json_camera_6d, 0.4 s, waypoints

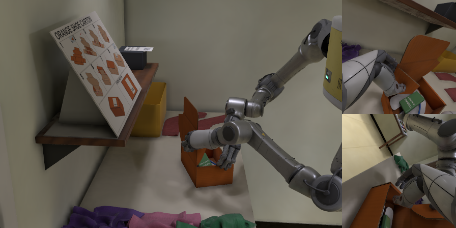R 196 187 1539, -42 89 17, 11 24 -96, 29, tips 15 28 134, 25 73 135, 6 73 135, -11 75 131. L 95 107 1515, -3 30 95, 100 -1 3, 33, tips 14 -21 134, 24 -69 134, 5 -71 134, -11 -69 131. Base. Camera 803, 1 -94 -35
{"right": {"position": [0.196, 0.187, 1.539], "rotation": [0.899, 0.390, 0.202, 0.113, 0.238, -0.964], "gripper": 0.029, "thumb": [0.015, 0.028, 0.134], "index": [0.025, 0.073, 0.135], "middle": [0.006, 0.073, 0.135], "ring": [-0.011, 0.075, 0.131]}, "left": {"position": [0.095, 0.107, 1.515], "rotation": [-0.016, -0.954, 0.301, 0.999, -0.007, 0.031], "gripper": 0.033, "thumb": [0.014, -0.021, 0.134], "index": [0.024, -0.069, 0.134], "middle": [0.005, -0.071, 0.134], "ring": [-0.011, -0.069, 0.131]}, "base": [0.000, 0.000, 0.000]}

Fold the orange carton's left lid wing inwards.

{"right": {"position": [0.210, 0.124, 1.559], "rotation": [0.933, 0.344, 0.105, 0.032, 0.213, -0.977], "gripper": 0.048, "thumb": [0.014, 0.019, 0.134], "index": [0.025, 0.082, 0.135], "middle": [0.006, 0.082, 0.135], "ring": [-0.011, 0.084, 0.131]}, "left": {"position": [0.124, 0.105, 1.466], "rotation": [0.042, -0.941, 0.336, 0.999, 0.037, -0.021], "gripper": 0.042, "thumb": [0.014, -0.019, 0.134], "index": [0.025, -0.078, 0.136], "middle": [0.006, -0.077, 0.135], "ring": [-0.011, -0.077, 0.132]}, "base": [0.000, 0.000, 0.000]}
